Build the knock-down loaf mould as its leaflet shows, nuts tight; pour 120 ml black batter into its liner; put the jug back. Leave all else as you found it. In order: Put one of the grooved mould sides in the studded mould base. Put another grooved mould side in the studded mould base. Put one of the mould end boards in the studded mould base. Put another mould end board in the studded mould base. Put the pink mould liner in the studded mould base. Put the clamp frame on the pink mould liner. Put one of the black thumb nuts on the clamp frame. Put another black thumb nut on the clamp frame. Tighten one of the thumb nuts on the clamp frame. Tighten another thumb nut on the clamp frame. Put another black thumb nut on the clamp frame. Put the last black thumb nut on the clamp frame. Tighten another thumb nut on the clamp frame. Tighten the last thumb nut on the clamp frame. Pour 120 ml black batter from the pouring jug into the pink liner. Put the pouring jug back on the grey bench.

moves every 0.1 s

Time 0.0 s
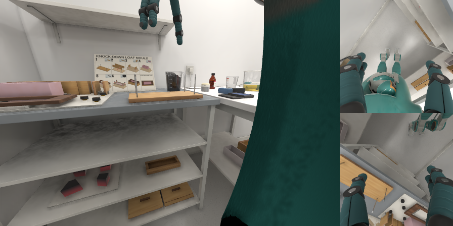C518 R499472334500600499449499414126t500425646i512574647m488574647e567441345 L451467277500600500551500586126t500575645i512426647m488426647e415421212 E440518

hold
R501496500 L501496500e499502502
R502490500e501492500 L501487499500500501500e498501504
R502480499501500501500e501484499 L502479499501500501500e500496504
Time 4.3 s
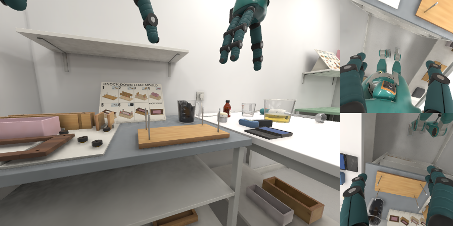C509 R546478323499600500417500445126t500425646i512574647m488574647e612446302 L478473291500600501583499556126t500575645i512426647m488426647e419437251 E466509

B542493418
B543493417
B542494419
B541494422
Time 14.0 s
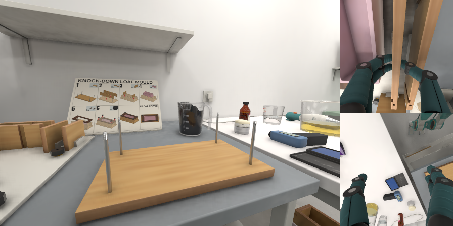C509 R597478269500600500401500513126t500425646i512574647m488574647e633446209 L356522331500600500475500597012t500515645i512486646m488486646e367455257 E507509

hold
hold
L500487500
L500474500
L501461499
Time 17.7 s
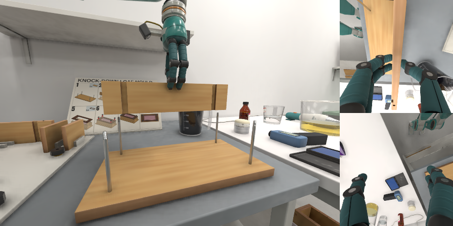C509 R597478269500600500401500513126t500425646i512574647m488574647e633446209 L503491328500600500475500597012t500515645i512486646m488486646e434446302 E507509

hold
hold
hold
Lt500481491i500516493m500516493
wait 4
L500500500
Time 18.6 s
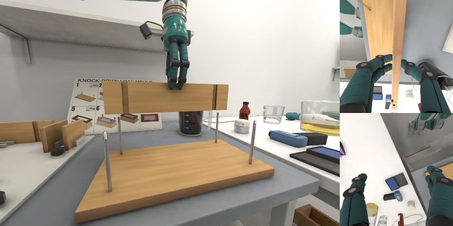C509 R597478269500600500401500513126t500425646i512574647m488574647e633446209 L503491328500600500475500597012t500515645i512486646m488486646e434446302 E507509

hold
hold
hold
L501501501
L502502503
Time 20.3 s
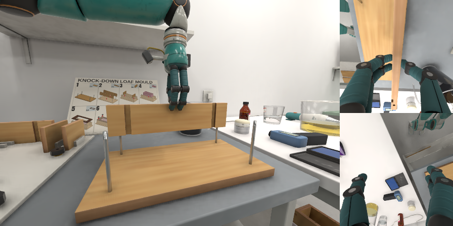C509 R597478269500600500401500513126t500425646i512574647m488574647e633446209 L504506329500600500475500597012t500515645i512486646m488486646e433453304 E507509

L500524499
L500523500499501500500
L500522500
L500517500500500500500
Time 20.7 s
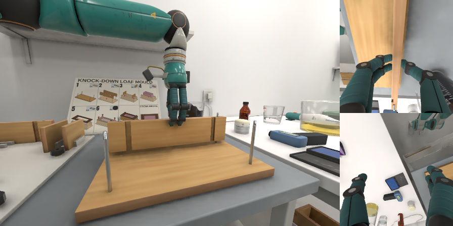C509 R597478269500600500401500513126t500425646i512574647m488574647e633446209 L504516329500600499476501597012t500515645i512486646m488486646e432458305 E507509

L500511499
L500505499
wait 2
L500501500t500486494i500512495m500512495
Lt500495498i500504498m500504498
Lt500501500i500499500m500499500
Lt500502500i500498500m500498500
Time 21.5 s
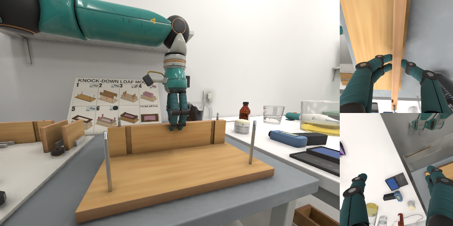C509 R597478269500600500401500513126t500425646i512574647m488574647e633446209 L504518329500600499476501597015t500517645i512485646m488485646e432460305 E507509

Lt500503500i500497500m500497500
Lt500504500i500496500m500496500
Lt500504500i500495500m500495500
hold
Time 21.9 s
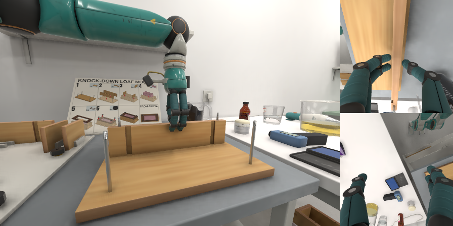C509 R597478269500600500401500513126t500425646i512574647m488574647e633446209 L504518328500600499476501597024t500521645i512480646m488480646e432460305 E507509

L500496500t500502500
L500481500i500499501m500499501
L498465501
L489464501
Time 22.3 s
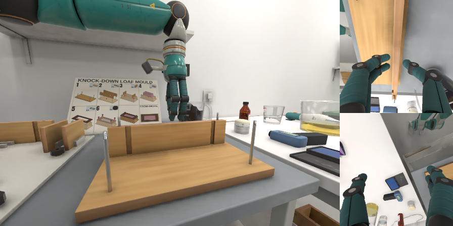C509 R597478269500600500401500513126t500425646i512574647m488574647e633446209 L503511329500600499476501597027t500523645i512478647m488478647e432456305 E507509

L477474502
L461486503
L450495504e457495489
L444500505
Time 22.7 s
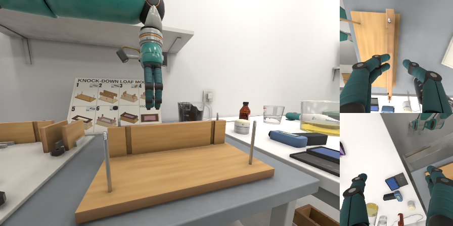C509 R597478269500600500401499513126t500425646i512574647m488574647e633446209 L485504330500600500476501597027t500523645i512478647m488478647e419452301 E507509

L443500505
L444501505
L445500505
L444500505
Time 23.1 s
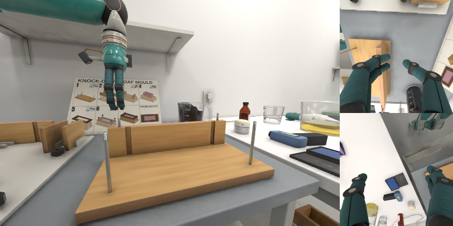C509 R597478269499600500401499513126t500425646i512574647m488574647e633446209 L461504333500600499476501597027t500523645i512478647m488478647e400453293 E507509

L444500504
L444500505
L444500505
L444500505
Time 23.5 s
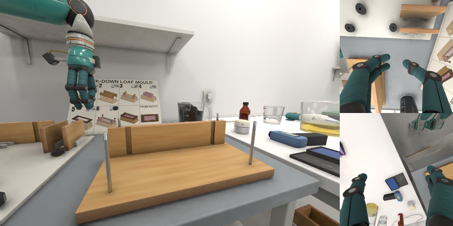C509 R597478269500600500401499513126t500425646i512574647m488574647e633446209 L440504335500600499476501597027t500523645i512478647m488478647e386453283 E507509

L444500505e477496475
L444500505
L444499505
L444499505
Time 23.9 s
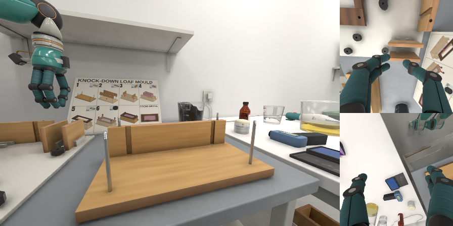C509 R597478269500600500401500513126t500425646i512574647m488574647e633446209 L412503338500600499476501597027t500523645i512478647m488478647e377452273 E507509

L445500505501499500500
L445500505
L444500505
L444500505500500501500
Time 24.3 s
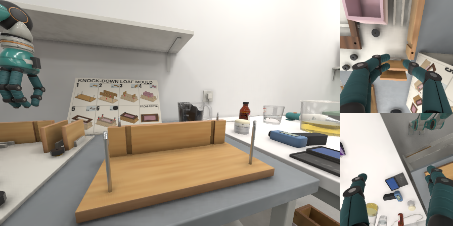C509 R597478269500600500401499513126t500425646i512574647m488574647e633446209 L391503340501600500475500597027t500523645i512478647m488478647e373453267 E507509

L444500505
L445499505
L445500505
L448502505501500501500
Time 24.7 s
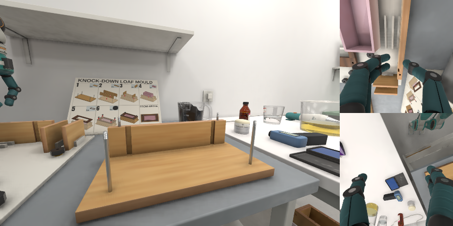C509 R597478269500600500401500513126t500425646i512574647m488574647e633446209 L364504342501600500475500597027t500523645i512478647m488478647e373455268 E507509

L453505504
L470513503
L486520502e502503504
L496516501e499503500
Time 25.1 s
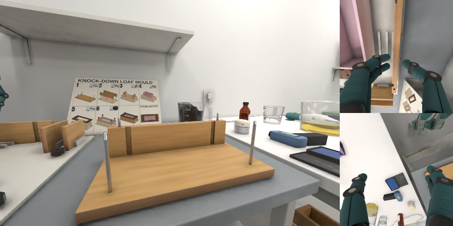C509 R597478269500600500401500513126t500425646i512574647m488574647e633446209 L353509343500600500475500597027t500523645i512478647m488478647e375457272 E507509

L499507500e498502499
L500504500e499502500
Le500498500
hold
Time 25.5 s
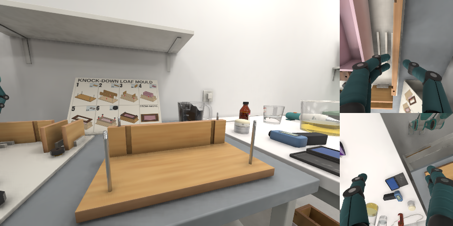C509 R597478269500600500401500513126t500425646i512574647m488574647e633446209 L353511344500600500475500597027t500523645i512478647m488478647e375457272 E507509

hold
hold
hold
hold
L500513499
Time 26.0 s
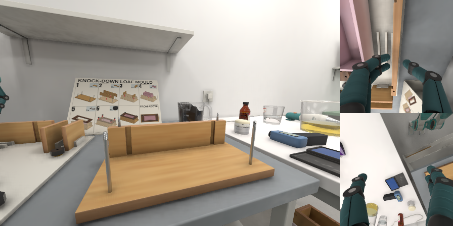C509 R597478269500600500401500513126t500425646i512574647m488574647e633446209 L353511344500600500475500597027t500523645i512478647m488478647e375458272 E507509

L500525499
L499527499499500500500
L500522499
L500513500
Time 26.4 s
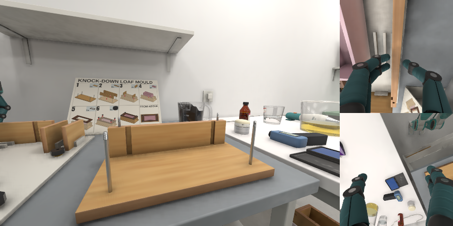C509 R597478269500600500401500513126t500425646i512574647m488574647e633446209 L353521343500600500475500597027t500523645i512478647m488478647e374461271 E507509

hold
hold
Lt500497501i500505500m500505500
Lt500490501i500506500m500506500
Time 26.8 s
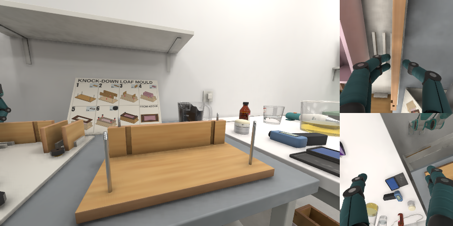C509 R597478269500600500401500513126t500425646i512574647m488574647e633446209 L353522343500600500475500597024t500521646i512481647m488481647e374461271 E507509

Lt500496501i500506500m500506500
Lt500494500i500506500m500506500
Lt500496498i500504499m500504499
Lt500488495i500508497m500507497
L500500500t500484492i500511495m500511495
Lt500486494i500510496m500510496
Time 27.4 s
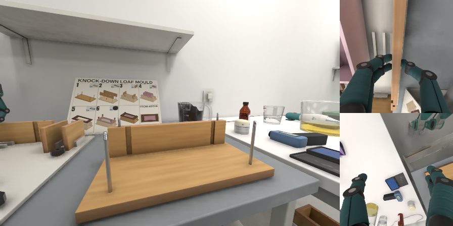C509 R597478269500600500401500513126t500425646i512574647m488574647e633446209 L353522343500600500475500597013t500515645i512485647m488485647e374461271 E507509

Lt500485494i500512496m500512496
Lt500484493i500513495m500513495
hold
L500497500
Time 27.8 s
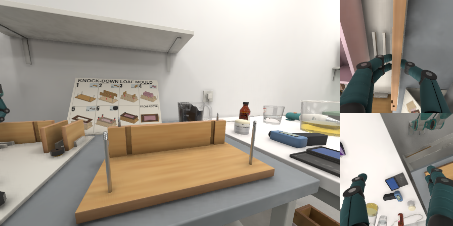C509 R597478269500600500401500513126t500425646i512574647m488574647e633446209 L353522343500600500475500597013t500515645i512485647m488485647e374461271 E507509

L500488500
L500476499
L501465496
L503460490
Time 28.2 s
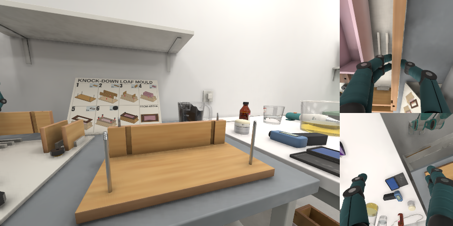C509 R597478269500600500401500513126t500425646i512574647m488574647e633446209 L353511342500600500475500597013t500515645i512485647m488485647e374458270 E507509

L507468475
L510479463
L508477468
L507468483
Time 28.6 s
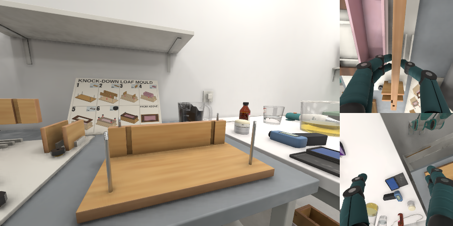C509 R597478269500600500401500513126t500425646i512574647m488574647e633446210 L356500330499600500475499597013t500515645i512485647m488485647e368452257 E507509

L511466493499504499500
L518470496499509499500
L532482495500519500500
L546492492500527500500t500485494m500512495
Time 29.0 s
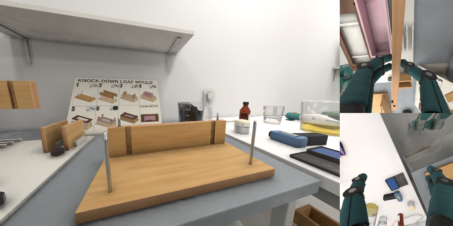C509 R597478269500600500401500513126t500425646i512574647m488574647e633446209 L364490328500600500489500599013t500515645i512485647m488485647e368449254 E507509

L554498490499532499500
L555499490499532499500
L555500490500532499500
L555499491500532499500
